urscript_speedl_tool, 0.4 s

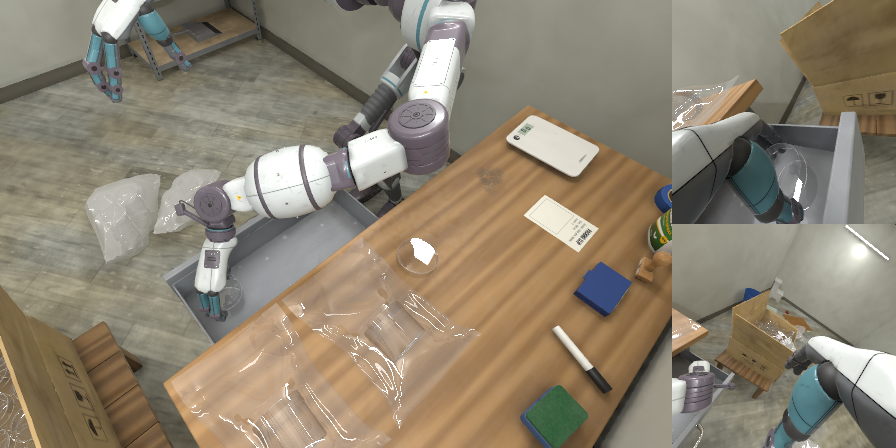R -352 402 631, 0 100 0, -75 0 -67, 119, tips 21 -14 152, 30 130 154, 6 130 155. L -277 836 387, 0 100 0, 6 0 100, 81, tips 22 -7 153, 30 -109 155, 6 -109 155. Camera 1544, 1 81 58, 100 -1 0

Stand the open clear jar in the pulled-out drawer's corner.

speedl(in_tool([0.000, 0.000, 0.000, 0.00, 0.00, 0.00]), a=5) # right
rq_move(0) # right
set_thumb([0.000, 0.000, 0.000]) # right
set_index([0.000, 0.000, 0.000]) # right
set_middle([0.000, 0.000, 0.000]) # right
speedl(in_tool([0.001, 0.000, 0.014, 0.00, 0.00, 0.00]), a=5) # left
rq_move(112) # left
set_thumb([-0.002, 0.022, 0.000]) # left
set_index([-0.001, -0.013, 0.000]) # left
set_middle([0.001, -0.009, 0.000]) # left
